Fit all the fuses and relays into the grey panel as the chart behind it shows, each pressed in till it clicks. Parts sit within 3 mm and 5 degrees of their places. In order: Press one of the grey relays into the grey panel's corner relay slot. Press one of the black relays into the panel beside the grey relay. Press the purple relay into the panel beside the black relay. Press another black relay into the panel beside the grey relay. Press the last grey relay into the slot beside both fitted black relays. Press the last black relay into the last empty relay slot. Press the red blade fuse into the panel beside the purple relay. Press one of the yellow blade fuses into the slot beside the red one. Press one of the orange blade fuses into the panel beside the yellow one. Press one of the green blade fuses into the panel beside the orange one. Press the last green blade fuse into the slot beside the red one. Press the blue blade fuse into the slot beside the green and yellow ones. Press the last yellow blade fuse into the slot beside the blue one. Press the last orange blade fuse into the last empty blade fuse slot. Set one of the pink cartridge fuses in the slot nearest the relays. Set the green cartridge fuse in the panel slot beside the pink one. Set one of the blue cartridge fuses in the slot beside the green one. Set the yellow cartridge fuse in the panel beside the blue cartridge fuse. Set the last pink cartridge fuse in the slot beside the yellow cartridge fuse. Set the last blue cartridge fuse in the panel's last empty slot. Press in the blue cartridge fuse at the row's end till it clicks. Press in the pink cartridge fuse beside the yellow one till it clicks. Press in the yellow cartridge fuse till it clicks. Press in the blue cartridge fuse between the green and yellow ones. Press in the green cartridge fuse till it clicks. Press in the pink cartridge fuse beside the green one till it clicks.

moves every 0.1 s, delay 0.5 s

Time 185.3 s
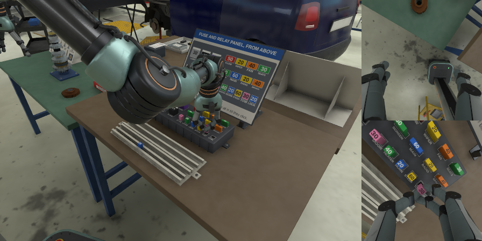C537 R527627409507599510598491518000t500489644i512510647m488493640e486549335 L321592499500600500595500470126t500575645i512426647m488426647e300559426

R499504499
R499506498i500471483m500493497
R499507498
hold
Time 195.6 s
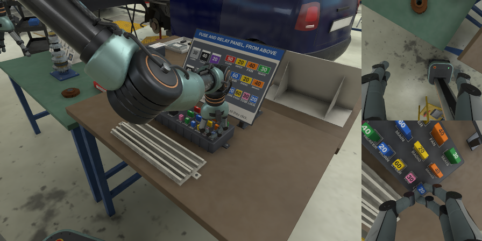C537 R533630403509599511598489517000t500489644i512512647m488494640e487548333 L321592499500600500595500470126t500575645i512426647m488426647e300559426

Rt500494502i500503500m500516505
Rt500493502i500501500m500511503
Rt500493502m500507502
Rt500493502
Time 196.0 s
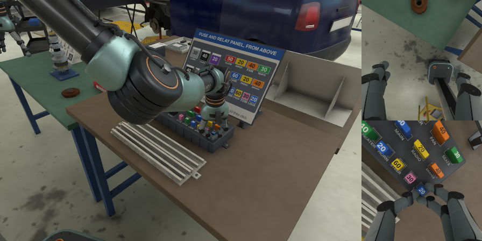C537 R533631403509599511598489517002t500487643i512514647m488497640e487548333 L321592499500600500595500470126t500575645i512426647m488426647e300559426

Rt500494502m500502501
R499498499t500494503
R498495499
R499489499500497500500
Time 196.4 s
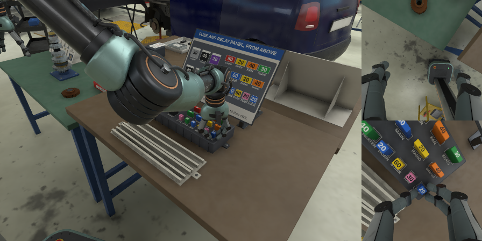C537 R533631403509599511598489517017t500482644i512518646m488515645e487548333 L321592499500600500595500470126t500575645i512426647m488426647e300559426

R500481499499492501500t500501500
R500480499498491501500t500504499
Rt500505498
R498496500
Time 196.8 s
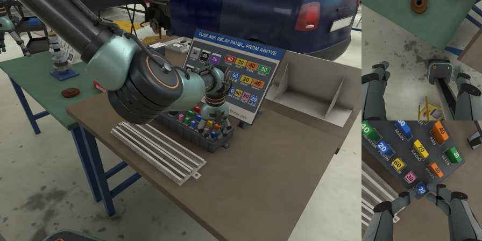C537 R532630403509599511598490517023t500477647i512518646m488517646e487548332 L321592499500600500595500470126t500575645i512426647m488426647e300559426

hold
Rt500501500
R500499499
R500499499500499500500t500504500i500496500m500497500
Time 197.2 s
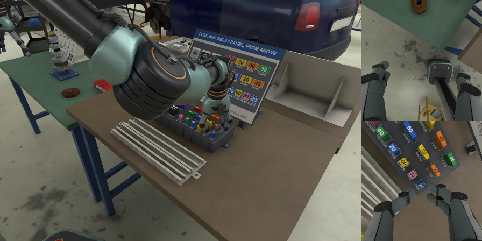C537 R533624403507599510596491526021t500479646i512518646m488517646e490544331 L321592499500600500595500470126t500575645i512426647m488426647e300559426

R500499500499494500500t500505500m500496500
R499499501498488501500t500505500i500495500m500496500
R499500502497485501500t500505500i500495500m500496500
R499500502497485501500t500505500i500495500m500496500
